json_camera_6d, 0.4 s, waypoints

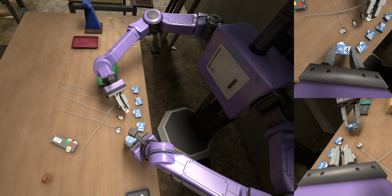R -100 43 706, 46 88 11, -79 46 -39, 14. L -56 180 645, -48 3 88, 73 -54 42, 44. Camera 705, 11 -52 -84
{"right": {"position": [-0.100, 0.043, 0.706], "rotation": [0.396, -0.097, -0.913, -0.794, 0.463, -0.394], "gripper": 0.014}, "left": {"position": [-0.056, 0.180, 0.645], "rotation": [-0.487, -0.840, -0.239, 0.728, -0.542, 0.420], "gripper": 0.044}}

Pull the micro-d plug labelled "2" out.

{"right": {"position": [-0.123, -0.054, 0.772], "rotation": [0.375, -0.178, -0.910, -0.759, 0.505, -0.412], "gripper": 0.000}, "left": {"position": [-0.080, 0.174, 0.679], "rotation": [-0.569, -0.800, -0.192, 0.673, -0.587, 0.451], "gripper": 0.034}}
